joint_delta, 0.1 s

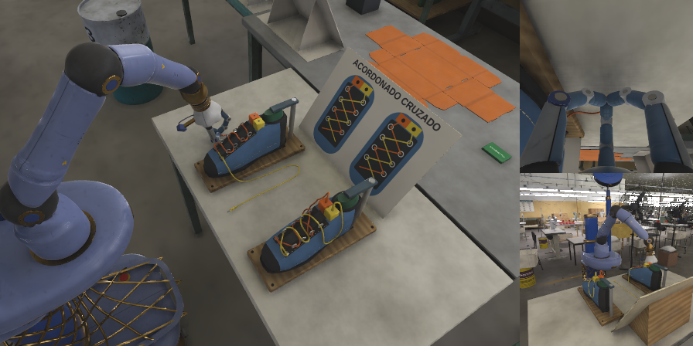R joints 2 38 28 102 -42 35 -9, 574 151 21, 27 -1 -96, 47 87 12, 0, tips 0 -9 133, 8 5 133, -5 3 131. Torso joints 460. Base. Camera 282 -612 856, 31 53 -79, 86 -51 0

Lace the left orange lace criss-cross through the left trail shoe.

R489482488545490473529499t500504498i497495497m503498498 B500500500
